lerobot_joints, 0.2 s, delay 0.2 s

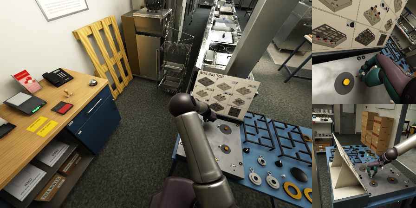R joints -36 69 -42 85 9 20 64, 646 2 104, 0 0 -100, 64 -77 0, 3, tips 15 37 124, 24 53 125, 6 56 125, -10 43 56, -22 42 51. Torso joints 823. Base. Camera 17 183 886, 62 23 -75, 35 -94 0
{"j1.pos": -36.0, "j2.pos": 68.9, "j3.pos": -41.5, "j4.pos": 84.9, "j5.pos": 9.4, "j6.pos": 19.8, "j7.pos": 64.3, "grip.pos": 3, "thumb_x.pos": 14.5, "thumb_y.pos": 36.9, "thumb_z.pos": 124.0, "index_x.pos": 23.6, "index_y.pos": 52.9, "index_z.pos": 125.5, "middle_x.pos": 6.0, "middle_y.pos": 56.0, "middle_z.pos": 125.3, "ring_x.pos": -9.9, "ring_y.pos": 42.8, "ring_z.pos": 56.1, "little_x.pos": -21.9, "little_y.pos": 41.7, "little_z.pos": 50.6, "t1.pos": 822.6, "forward.pos": 0.0, "left.pos": 0.0, "turn_left.pos": 0.0}

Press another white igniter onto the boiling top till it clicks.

{"j1.pos": -36.6, "j2.pos": 70.0, "j3.pos": -41.6, "j4.pos": 84.1, "j5.pos": 9.7, "j6.pos": 20.0, "j7.pos": 65.1, "grip.pos": 0, "thumb_x.pos": 16.1, "thumb_y.pos": 47.1, "thumb_z.pos": 120.8, "index_x.pos": 22.1, "index_y.pos": 47.0, "index_z.pos": 123.3, "middle_x.pos": 6.3, "middle_y.pos": 49.5, "middle_z.pos": 122.4, "ring_x.pos": -10.1, "ring_y.pos": 42.6, "ring_z.pos": 56.0, "little_x.pos": -21.6, "little_y.pos": 41.8, "little_z.pos": 50.5, "t1.pos": 822.6, "forward.pos": 0.0, "left.pos": -0.2, "turn_left.pos": 0.0}
